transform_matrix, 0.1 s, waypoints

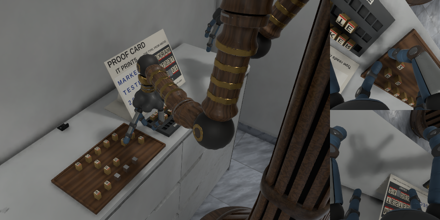R 568 -350 1122, 0 0 -100, 0 100 0, 195, tips 0 -110 179, 109 0 179, 0 109 179, -109 0 179. L 477 209 962, 0 0 -100, -98 -21 0, 26, tips 0 23 179, 145 0 159, 0 -23 179, -145 0 158. Camera -300 833 1826, 58 -53 -62, -67 -74 1
right matrix: -1.000 -0.001 -0.002 0.568 -0.001 1.000 -0.001 -0.350 0.002 -0.001 -1.000 1.122; gripper: 0.195; thumb: 0.000 -0.110 0.179; index: 0.109 0.000 0.179; middle: 0.000 0.109 0.179; ring: -0.109 0.000 0.179
left matrix: 0.208 -0.978 0.002 0.477 -0.978 -0.208 0.001 0.209 0.000 -0.002 -1.000 0.962; gripper: 0.026; thumb: 0.000 0.023 0.179; index: 0.145 0.000 0.159; middle: 0.000 -0.023 0.179; ring: -0.145 0.000 0.158

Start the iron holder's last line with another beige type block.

right matrix: -1.000 -0.001 -0.002 0.569 -0.001 1.000 -0.001 -0.350 0.002 -0.001 -1.000 1.122
left matrix: 0.208 -0.978 0.000 0.473 -0.978 -0.208 0.001 0.237 -0.001 -0.001 -1.000 0.962; index: 0.146 0.000 0.158
